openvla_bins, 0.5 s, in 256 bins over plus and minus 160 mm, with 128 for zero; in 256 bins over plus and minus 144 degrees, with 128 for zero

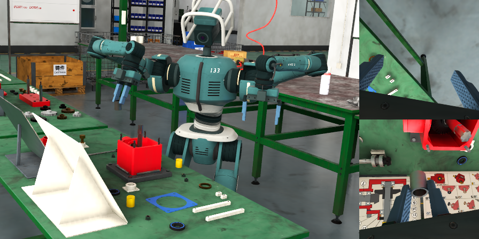R -235 -74 1913, -30 95 -8, 77 19 -62, 27. L 301 -1 1851, -6 97 23, 96 12 -25, 110. Base. Camera 654, 6 -97 -23

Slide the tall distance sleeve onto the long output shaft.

193 143 102 127 117 127 1 128 128 128 128 128 128 255 128 128 128
